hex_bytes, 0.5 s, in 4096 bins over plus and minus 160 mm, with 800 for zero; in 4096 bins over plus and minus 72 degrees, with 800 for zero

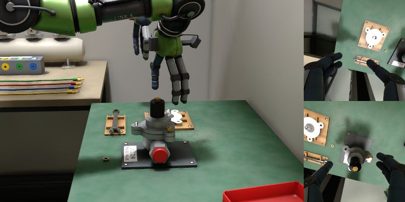R 36 287 940, 0 100 0, 45 0 -89, 105, tips 0 -62 145, 12 60 147, -12 61 147. L -28 256 1245, 0 100 0, 24 0 -97, 58, tips 0 38 145, 12 -37 146, -12 -37 146. Base. Camera 457, 0 32 95, 100 0 0

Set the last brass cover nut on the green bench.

7BA8B08087FD7F99487E28008E278B8007337A380072F7B08008008008008008008AA800800800800800800800800800800800800
